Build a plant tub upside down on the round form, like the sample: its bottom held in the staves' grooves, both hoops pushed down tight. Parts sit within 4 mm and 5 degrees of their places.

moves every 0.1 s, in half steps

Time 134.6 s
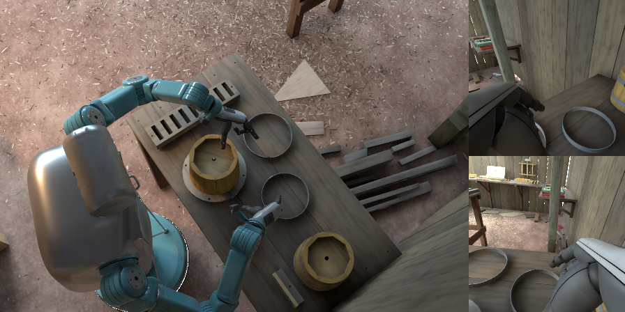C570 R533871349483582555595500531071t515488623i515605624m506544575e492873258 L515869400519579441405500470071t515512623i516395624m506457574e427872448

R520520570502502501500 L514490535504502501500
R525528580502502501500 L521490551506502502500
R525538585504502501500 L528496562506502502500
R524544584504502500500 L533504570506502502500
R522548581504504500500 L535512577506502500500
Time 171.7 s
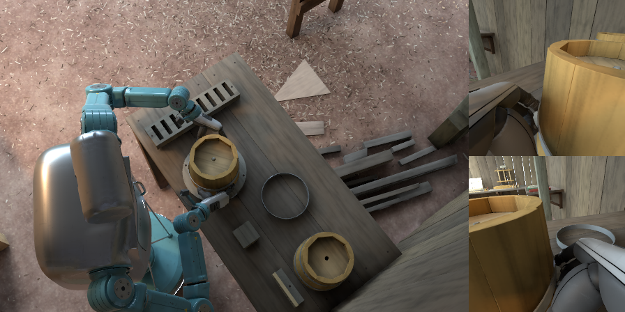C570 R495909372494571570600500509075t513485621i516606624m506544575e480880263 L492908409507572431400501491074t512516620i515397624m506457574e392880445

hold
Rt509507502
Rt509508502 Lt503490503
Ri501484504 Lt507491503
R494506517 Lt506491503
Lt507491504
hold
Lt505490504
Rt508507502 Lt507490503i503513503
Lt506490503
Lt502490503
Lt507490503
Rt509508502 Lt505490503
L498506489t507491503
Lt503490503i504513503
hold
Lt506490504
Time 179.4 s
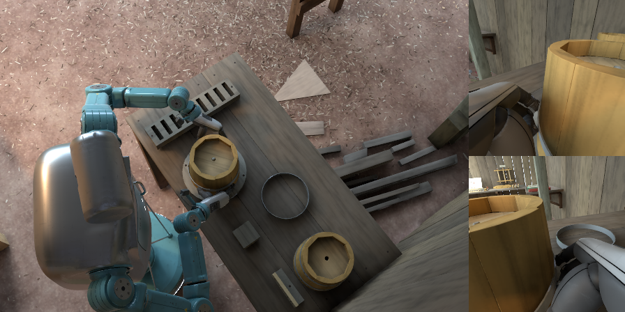C570 R495909372494571570600500508075t512485621i516606623m506544575e480880263 L492908409508572431400501490075t512517619i515397624m506457574e392880445

hold
Lt507491503i503513503
hold
Lt505491503
Lt507492503
Lt506491503
Lt502491503
Lt507491503
Lt506491503
Lt508491503i504513503
Lt507491503
Ri501484504 Lt505491503
Lt506491503
hold
Ri502484504 Lt502491503
Lt505491503
Lt507491503i503513503
hold
Lt505491503
R493504506 L498504495497504503500t506491503
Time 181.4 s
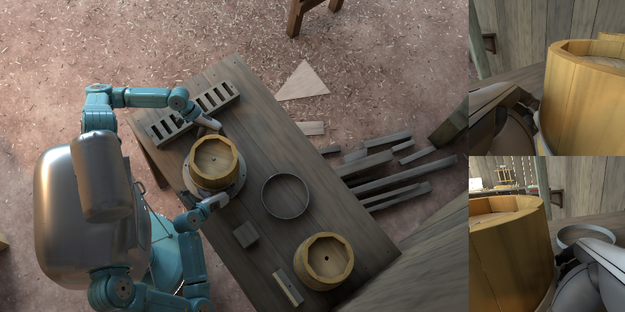C570 R495909372494571570600500509075t512485621i515606623m506544575e480880263 L492908409508572431401501490075t513517619i516398624m506457574e392880444

R495502496 L496504505
R497500486 L494500515t502491503i502512503
R497494473500500500500t506506501 L494496521497502501500t504493502
R497480473500500496500 L495486519499502497500t502496501i500507501
R498468482501500492500t498500501i500494501e506488483 L497476514500502494500t500501501
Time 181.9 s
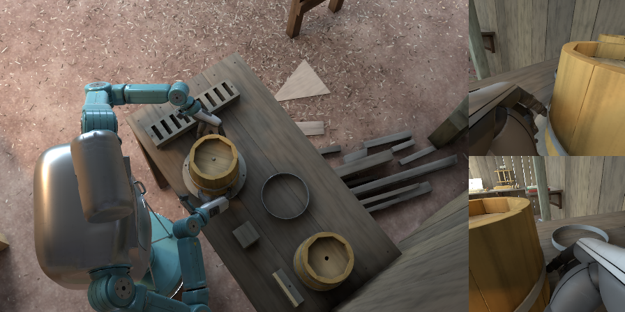C570 R495907367495571571600499509061t520491623i517592627m506544575e479880258 L491907413506571430400501492060t518508622i518408627m506457574e392879446

R499460491502500490500t496497501i500502500e511488494 L498470506500500489500t496504501i499500500
R498458499501500487500t496497500i499512497e509492504 L498468499501500487500t497504501i499499500
R498468510501500487500t497498500i499513497e508498514 L499476491502500490500t500502500i498489498
R497480518501500492500i499510497 L501484485501500492500t501501500i499487497
R498492521 L502496484i499489497
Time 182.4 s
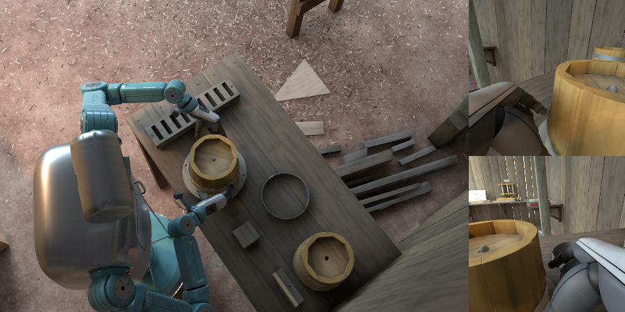C570 R494898368501570571599489509071t515488623i516604624m506544575e481878260 L491900412513571430401510492069t515512623i516399625m506457574e389878445

R499500519 L502502484
R499508515 L501506487
R499512508499500502500 L501510492499500502500
R500514504500500506500 L501510496499500504500
R500516504501500509500 L501508496500500506500
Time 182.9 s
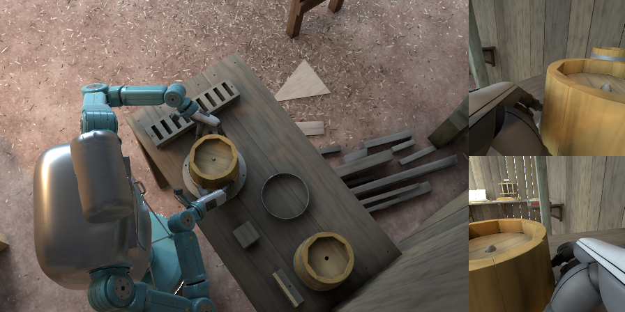C570 R494899371500570571599490509073t515487623i516607623m506544575e481879263 L491902410513570430401509492072t515513623i515394623m506457574e390879444

R500516506498500510500 L501506496500500506500
R500516506498500510500i500498501 L500506496500502506500
Rt498503501
R499510504t498505502i500495502 Li501503501
L499502497499500502500i501504502
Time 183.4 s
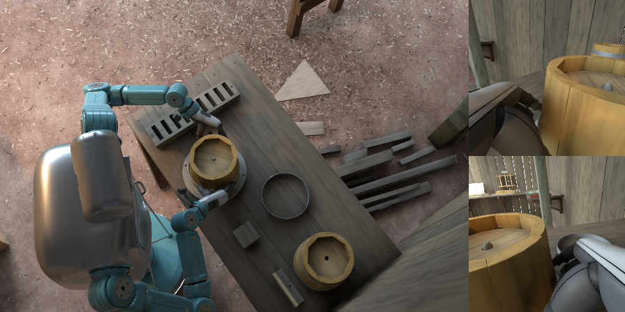C570 R495901372496570571600497509077t517484622i515609622m506544575e481879264 L491902409510571430401506492074t515513623i515392623m506457574e391879445

Rt497507502i501494502 Lt500498501
Rt497507502i501493502 Li501504502
Rt497508502
Rt496509503i501492503 Li501506502
hold
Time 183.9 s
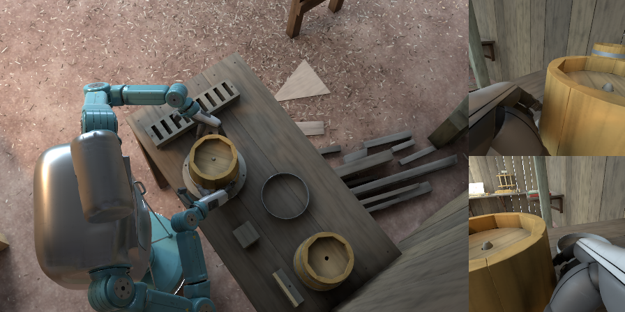C570 R495901372496570571600497509077t516484622i515609622m506544575e481879264 L492902409510571430401505491073t515513623i515394623m506457574e391879445

Rt496510503i501491503 Lt501498501i501505502
Rt496510503i502490503
Rt496511503i502490503 Lt501497501
Rt496512503i502489503 Li501505502
Ri502487504
Rt496513503i502485504
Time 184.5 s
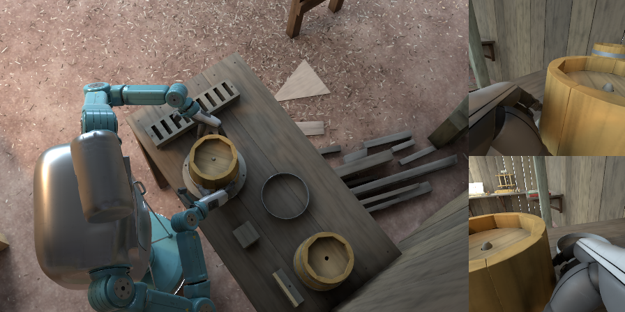C570 R495901372496570571600497508076t516485622i515608623m506544575e481879264 L492902409510571430401505491073t515513623i515393623m506457574e391879445

Ri502483504 Li501506502
Rt496514504i502482505 Lt502497501
hold
Rt496515503 Li501507502
Rt496516504
hold
Rt496516504
Li501508503
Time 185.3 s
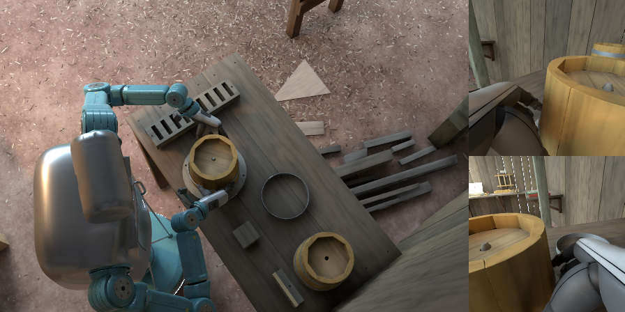C570 R495901371496570571600497508074t515486622i515606623m506544575e481879263 L492902409510571430401505491073t515513623i515393623m506457574e391879445

Rt496517504
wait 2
Rt496517504 Li501508503
Lt502496501
Rt496518504 Li501508503
hold
L497504497
Rt496518504
Rt496518504
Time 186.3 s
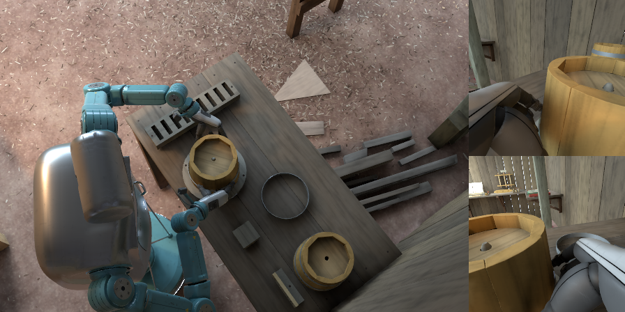C570 R495901371496570571600498508073t515487623i515606623m506544575e481879263 L492902409510571430401506491072t515512623i515394624m506457574e391879445

hold
Rt496519504
R495508507499498497500 Lt502496501
Lt502496500i501509503
hold
Lt502496500
hold
Rt496519504i502483504 Lt503497501
hold
Lt503497501
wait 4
Rt497519504i503483504
hold
Li500508503
hold
hold
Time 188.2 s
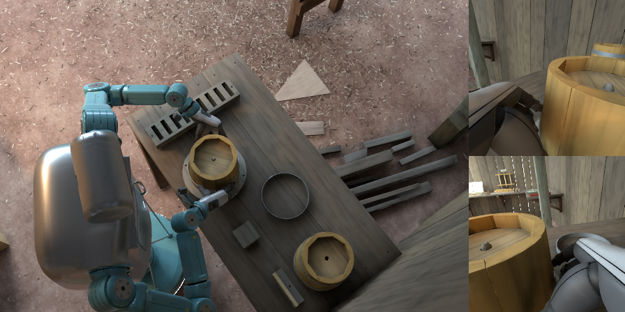C570 R495901371496570571600498508072t515488623i515607623m506544575e481879263 L492902409510571430401506491070t515511622i515395624m506457574e391879445

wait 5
Li501507502
Rt498519504
hold
hold
Li501506502
Lt503497500i502505502
hold
hold
Lt502497501i501506502
hold
hold
R497508507t498518504 Lt503496501
hold
hold
Rt498518504
hold
Li501505501
Rt498517503
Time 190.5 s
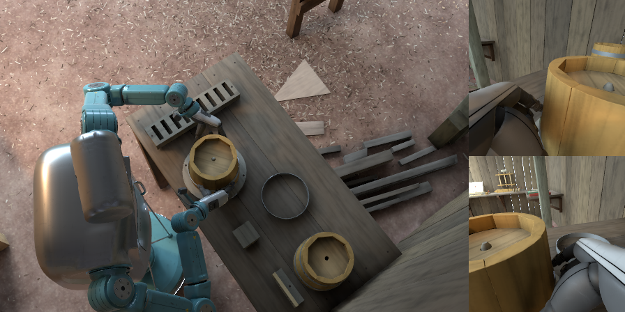C570 R495901371496571571600498509072t515488623i515606623m506544575e481879263 L491902410510571430401505491069t516510622i515395624m506457574e391879445

hold
Li501505501
Lt503497501
Lt504497501i501504501
Li501503501
Li501502500
Rt498517504
Lt503497500i501501500
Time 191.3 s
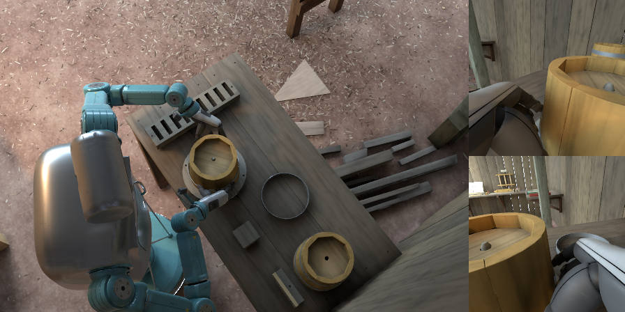C570 R495901371496571571600498508072t515487623i515606623m506544575e481879263 L492902410510571430401506491069t516510622i515395624m506457574e391879445

Li501500499
Lt503498500
R495510507 Li501499499
R495512507 L500506496
R495516507500498500500 L500508496499500504500i501499499
R497522507 L500512496499500508500i501499499
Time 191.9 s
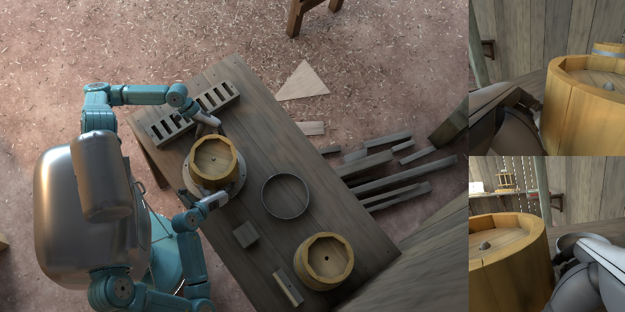C570 R495902371495570571600498509072t516488623i516606623m506544575e481879263 L491903409509571430400505491070t516510622i515394623m506457574e391879446

R497526507497500501500 L500516494499502508500i501499499
R495528509497500501500t496518503 L500516494500502506500i501499499
R494528510t496518504i501484504e495504507 L500514494500500504500i501499499
Re497504507 L501514492i501499499
Rt495517503i500484504 Li501499499
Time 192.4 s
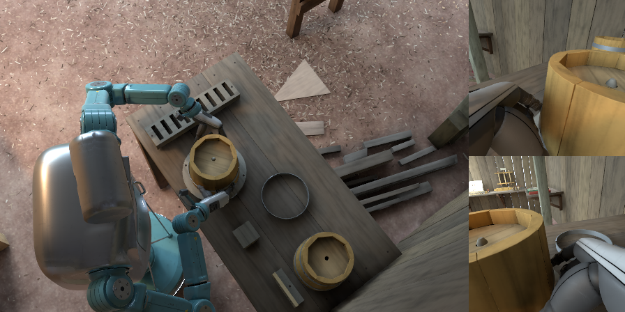C570 R495903371494570571600499509072t517488623i517606623m506544575e481879263 L491904409505571430400500492072t518511622i516392623m506457574e393878447

hold
Rt494517503 Lt500497500
Lt499497500
Rt494516503
Rt493515503
Rt493514503 Lt498496501
Li500500499
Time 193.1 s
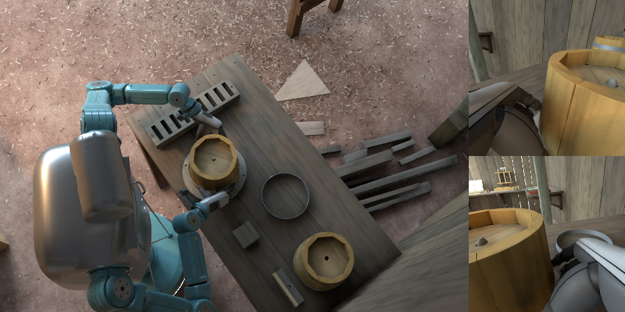C570 R495903371494570571600500509073t516487623i516606623m506544575e481879263 L491904409505571430400499492073t518512621i516392623m506457574e393878447

Ri500484504 Li500500499
Rt492515503 L498510493498500499500
Lt498496501
Ri501484504 L500510494t497496501
hold
hold
Ri502484504
Rt492515503 Lt496496501i501500500
hold
Rt491515503
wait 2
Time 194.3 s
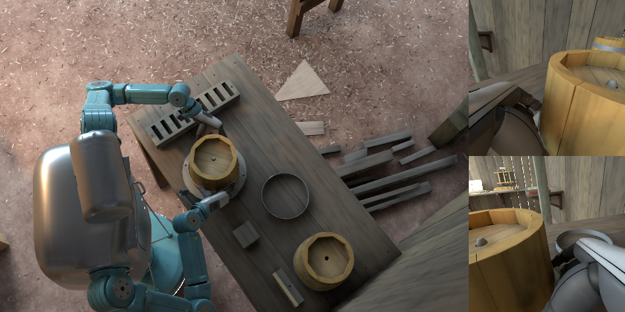C570 R495903371494570571600500508072t515487623i515606623m506544575e481879263 L491904409505571429400499492072t517511622i515392623m506457574e393878447

Rt491516503 Lt496496500i502500500
Lt495496500
Lt495496500i502501500
Ri502484504 Li502501500
Li502501500
R495520509499498497500
Lt494496501
hold
hold
hold
Ri503484504 Lt494495500
hold
Li501501500
Lt493495500i501501500
Li501501500
hold
hold
Li502501500
Li502501500
Li502501500
Ri502484504
hold
Rt491516503
hold
hold
hold
hold
Li502502500
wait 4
Lt492495500
hold
hold
hold
Rt490516503 Lt493495501
hold
hold
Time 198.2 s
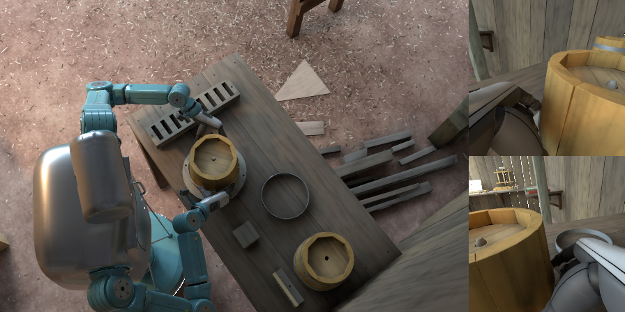C570 R495903371494570571600500508072t515487623i516606624m506544575e481879263 L491904409505571429400498491072t515512622i515392623m506457574e393878447

Li503502500
Ri501484504 Li503501500
Rt490516502
hold
Ri502484504
Lt492495500
Li502501500
hold
Rt491516503
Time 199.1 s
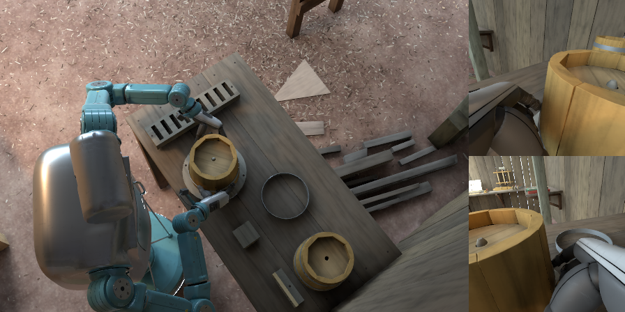C570 R495903371494570571600500508072t515487623i515606623m506544575e481879263 L491904409505571429400498491072t515511622i516392623m506457574e393878447

Ri503484504
hold
Rt491517503
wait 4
Rt491516503 Li501501500
Rt491516502
hold
hold
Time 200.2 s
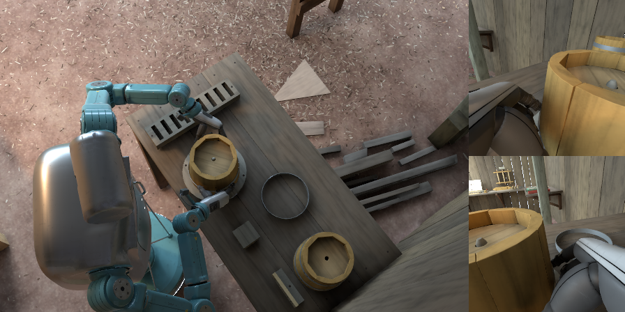C570 R495903371494570571600500508072t515487623i515606624m506544575e481879263 L491904409505571429400498492072t515511622i515392623m506457574e393878447

hold
Rt491514502
hold
Li502501500
Li502501500
hold
hold
Rt491514502
hold
Rt491513502
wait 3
Rt491513502
hold
Rt491512502
hold
Li503501500
hold
Rt491512502
Li502501500
hold
Rt491511502
hold
hold
Rt491511501 Lt493495501i502501500
hold
Rt490510501 Li502501500
Li502501500
Rt491509501 Li502501500
Rt491508501 Li502501500
Rt492508501 Li502501500
Li502501500
Rt493508501 Li502501500
Rt493507500
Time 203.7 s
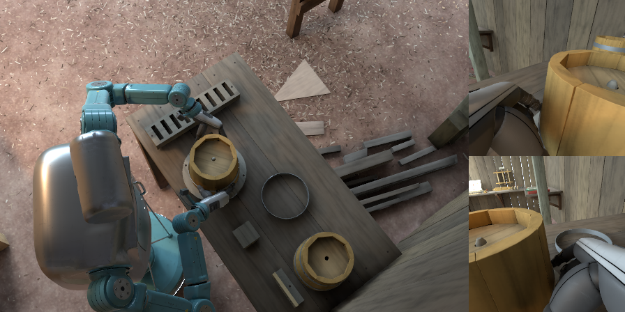C570 R495904371494570571600500508073t516486622i516605624m506544575e481879263 L491904409505571429400498492072t515512622i516392623m506457574e393878447

Rt494507500
Li501501500
Rt497506501
Ri501485504 Lt492495500
Rt500507501 Li502500500
Rt496508501
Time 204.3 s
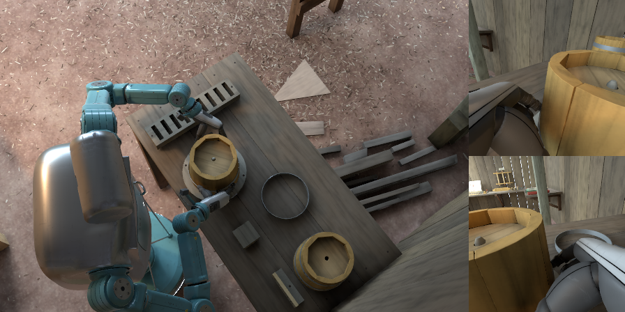C570 R496904371495570571600499508074t518485621i516605624m506544575e481879263 L491904409504571429400498492072t515511622i515392623m506457574e394878447

Rt499507502
Rt494508502
hold
hold
hold
Rt496508502
hold
Rt499507502
Rt495508502
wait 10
Rt499508502
Rt495508502 Lt493495501
Ri502485503
Lt493494500
Ri502486503 Lt493494500
hold
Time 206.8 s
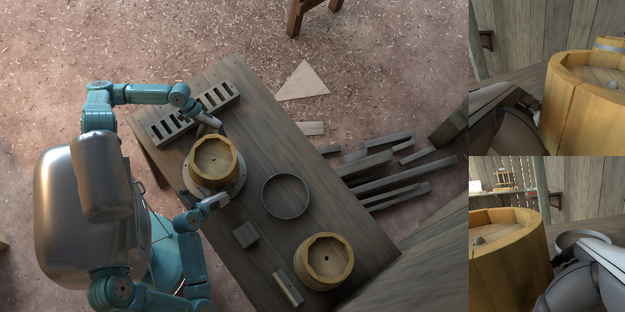C570 R496904371495570571600499508074t518485620i515604624m506544575e481879263 L491904409504571429400498492072t515511622i515392623m506457574e393878447

Lt494495501
Lt494495501
Lt495494501
Lt495494501
hold
Lt495495500
hold
hold
Li502501500
Li502501500
Lt495496500
Li502501500
hold
Li502501500
Li502502500
Lt496496501i502502500
Li502502500
hold
hold
Li501501500
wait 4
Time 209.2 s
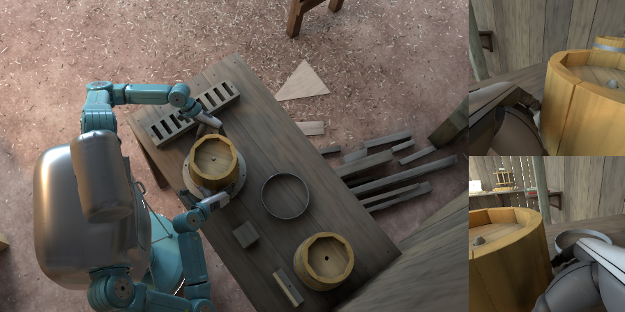C570 R496904371495570571600499508074t518484620i515604624m506544575e481879263 L491904409505571429400498492072t516512622i515392623m506457574e393878447

hold
hold
hold
hold
hold
hold
hold
hold
Li501501500
hold
hold
hold
Li502500500
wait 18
Li501501499
hold
hold
hold
hold
hold
hold
hold
hold
hold
hold
hold
Ri503486504
hold
hold
hold
Ri502486503
Li502501500
Li502501500
Li502501500
Ri501486503 Li502501500
Li502501500
Li502501500
Li502501500
Li502501500
hold
hold
hold
Li501501500
Li501501500
Li501501500
hold
hold
Li502501500
Li502501500
Li502501500
R491512507 L500506496i502501500
R491504507 L498502499i502501500
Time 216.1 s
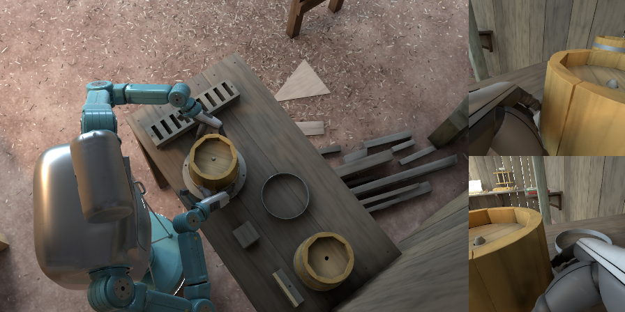C570 R496904371495570571600499508074t518485621i515604624m506544575e481879263 L491904409504571429400498492072t516512622i515392623m506457574e393878447

R492496505 L498494506
R491490501t499507502 L501488515501502498500t496496500i501501500
R492486499500498500500t496507502 L505486519501510498500i501500499
R493490502t499505501i503487503 L518488515501522498500t500500501
R494494504t500503501 L527494508501532498500t502503501i499497499
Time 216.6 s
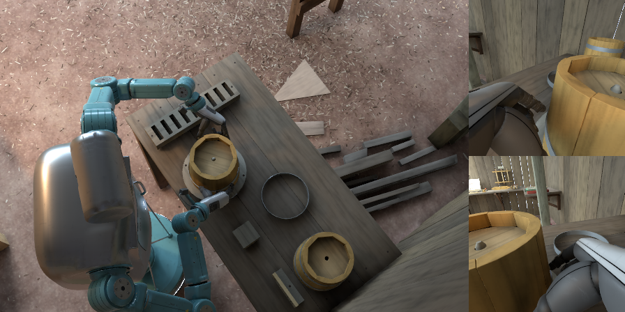C570 R495902370495571570600500507065t513492622i515600625m506544575e481879263 L494901412497571430400499503067t513508623i517397625m506457574e397876450

Rt499502500 L533498504500536500500t503503501i499497499
L533498498498538499500t502503500i499498499
Rt501501500 L533498493498538499500
Rt500501500 L531500491500538500500
L530500488500538500500
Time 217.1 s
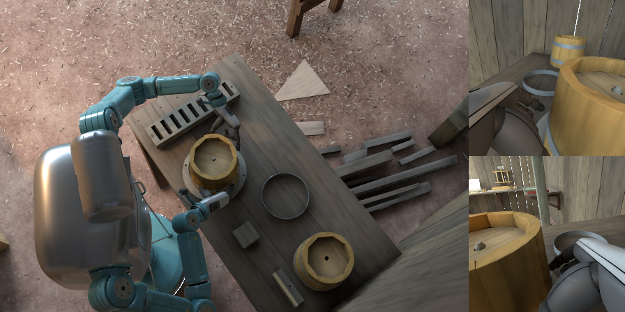C570 R495902370495571570600500507064t512492622i515600625m506544575e481879263 L502901411472570434408499538071t515512623i516395624m506457574e420876450

Rt499501500 L524500483500534500500
R493498508 L512500481501524498500
Rt500500501 L501502481501512498500
R492498510i504490503 L494502483
L491502484
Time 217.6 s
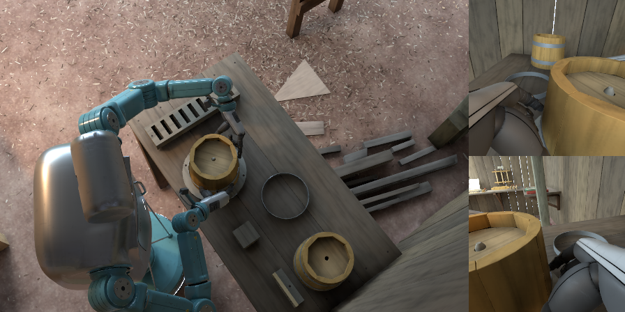C570 R496902370495571570600500507065t511492623i515599625m506544575e481879263 L503901406463571440415500552072t515513623i515394623m506457574e431876447

R492498510t498501500i504490502 L492502488
L492502488
Rt501501500i504491502 L493504491t502498501
Rt502501500 L494504493499502502500i501504502
Rt503501500 Lt504495502i502505502
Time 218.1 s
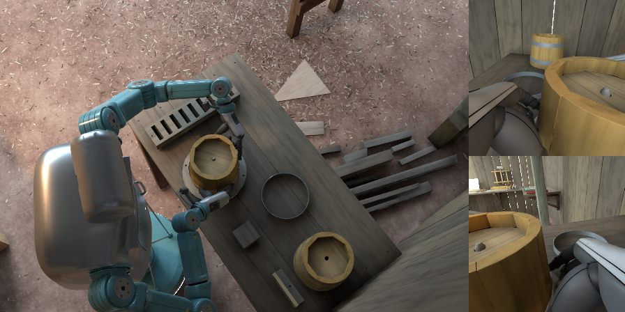C570 R496902370496571570600500507064t511492622i515599625m506544575e481879263 L502901405463571440415500552077t513516622i514390622m506457574e430877447

hold
Rt503502500 Lt505494503i502507503
Rt504501501i505491502 Li502508503
R491498512 Lt505493503i502509503
Rt505501501 Lt506492503i503509503
Li503510503
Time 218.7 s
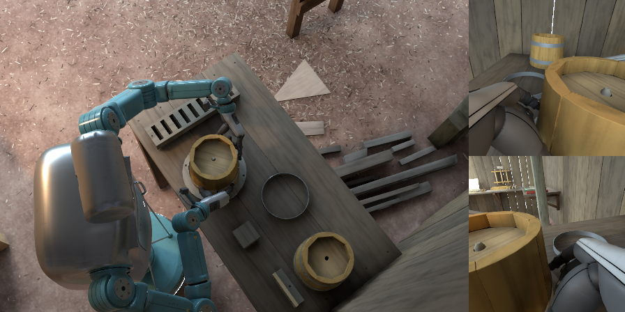C570 R496902370496571570600500507065t512492623i515599625m506544575e481879263 L502901405463571440415500552076t514515622i515391622m506457574e430877447

Rt505501500 Lt506491504
Rt505501500 Li503511504
Rt506500500 Lt506490504i502512504
Li502514504
Rt506501500 Lt506489504i502516505
Rt506501500 Lt506488504i502518505
Li502518505
Rt506501500 Lt507487504
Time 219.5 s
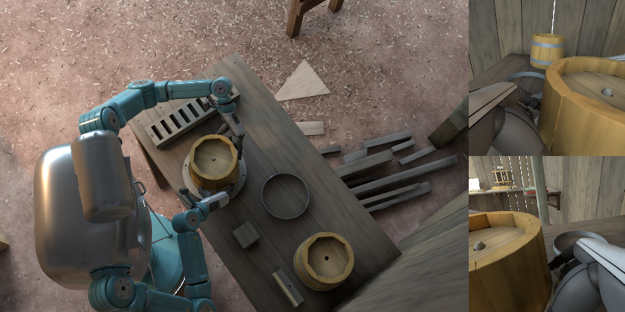C570 R496902370496571570600500507066t515491622i515599625m506544575e481879263 L503901405463571440415500552076t514515622i515392623m506457574e430877447

hold
Rt506501501 Lt507486504
L491502495499500502500t507485504
hold
Lt507484504
hold
Lt507484504
Rt504503500
Lt508483505i503518505
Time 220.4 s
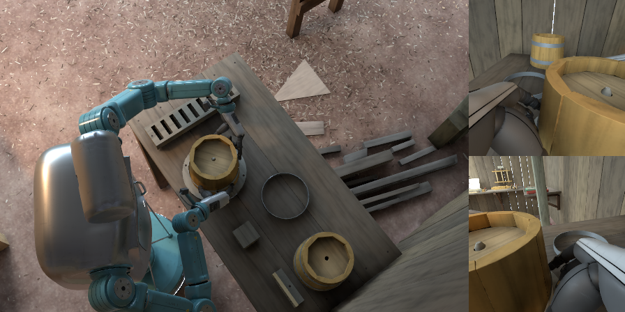C570 R496902370495571570600500507067t516490622i515600625m506544575e481879263 L503901405463571440415500552075t515514622i515392623m506457574e430877447

Rt504503501
Lt508482505
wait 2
Rt504503501
R491498512 Lt508482505i502519505
Rt503502500 Lt508482504
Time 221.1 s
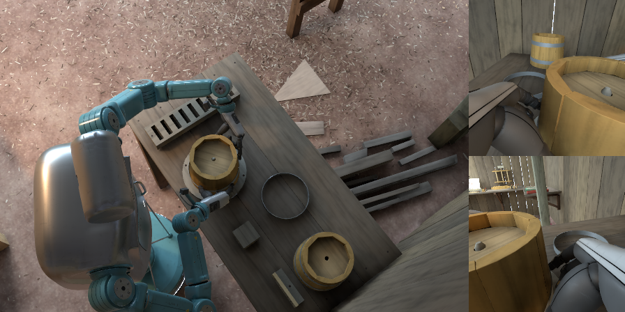C570 R496902370495571570600500507067t516490623i516600625m506544575e482879263 L502901405463571440415500552074t515513622i516392623m506457574e430877447

Lt508481504
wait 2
Rt503503501
Lt508481504
hold
Rt503503501 Li501519505
hold
Rt503502500 Lt508480505
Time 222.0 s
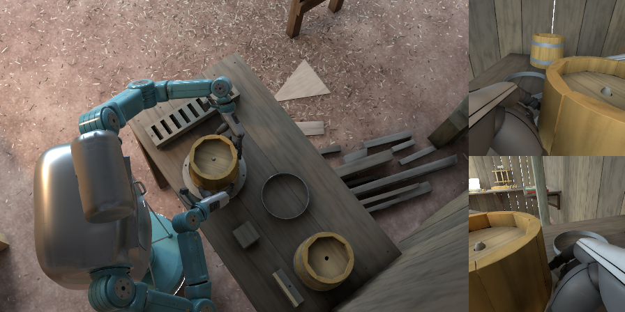C570 R496902370495571570600500507066t516490623i515600625m506544575e481879263 L502901406463571440415500552074t515513623i515392623m506457574e430877447

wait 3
Rt503503501
hold
hold
Rt503503501
Li503518505
Rt503502500 Lt509481504
hold
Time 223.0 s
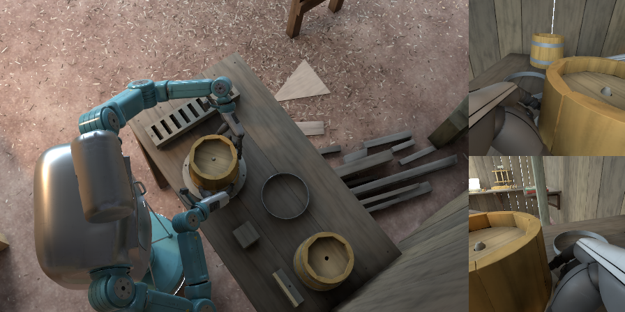C570 R495902370495571570600500507066t516490623i515600625m506544575e481879263 L502901406463571440415500552073t515512623i515392623m506457574e430876447

hold
hold
hold
hold
hold
hold
Li502519505
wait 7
Lt508482504
Lt508483504
Lt507484504
Li501519505
Lt507485504
hold
hold
Lt507485504
hold
Lt508485504
Li503518505
hold
Rt502502500
hold
hold
Lt507486504
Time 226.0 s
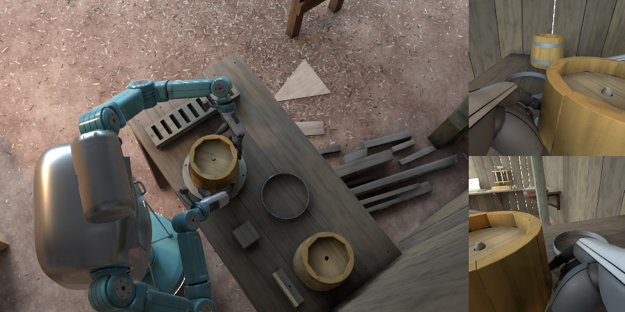C570 R496902370495571570600500507067t515490622i515600625m506544575e481879263 L503901406463571440414500552074t515514623i515392623m506457574e430877447

hold
hold
Lt508486504
hold
Lt508485504
hold
hold
Rt503502501
hold
hold
hold
hold
Rt503503500
hold
Rt503502500 Lt507485504
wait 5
Lt507486503
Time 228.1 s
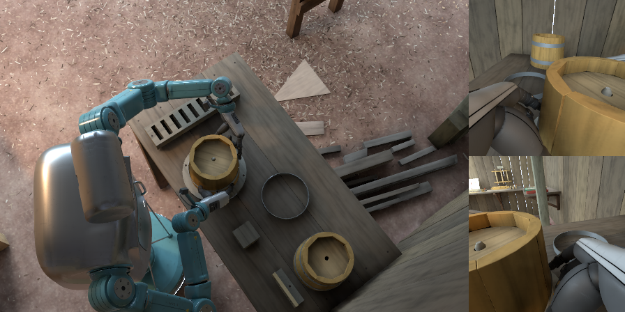C570 R496902370495571570600500507067t516490622i515600625m506544575e481879263 L503901406464571440414500552074t515514623i515392623m506457574e430877447

hold
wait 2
Rt504502500
hold
Lt507487504
hold
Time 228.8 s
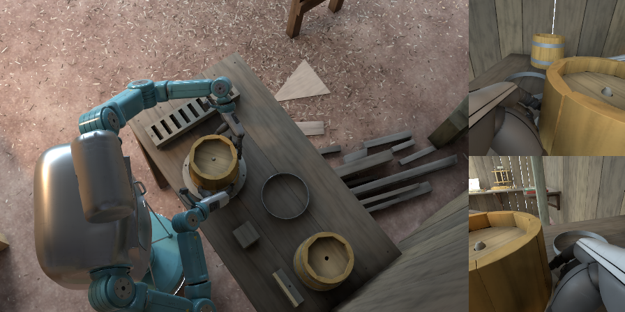C570 R496902370496571570600500507067t516490622i516600625m506544575e481879263 L503901405464571440414500552074t515514622i515392623m506457574e430877447

Rt503502501
hold
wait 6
Lt507486503
Li502517504
hold
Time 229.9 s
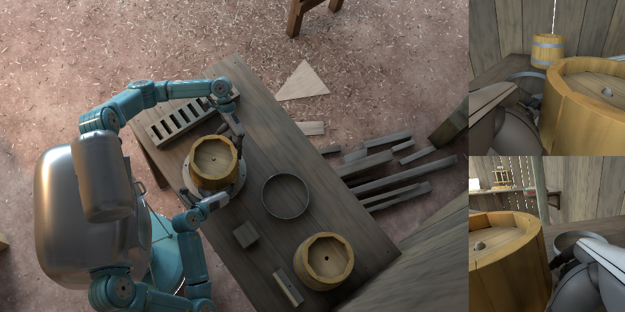C570 R496902370495571570600500507067t516490622i516600625m506544575e481879263 L503901405464571440414500552074t515514622i515393623m506457574e430877447

hold
hold
hold
Li502518505
hold
Lt507487504
Lt507488503
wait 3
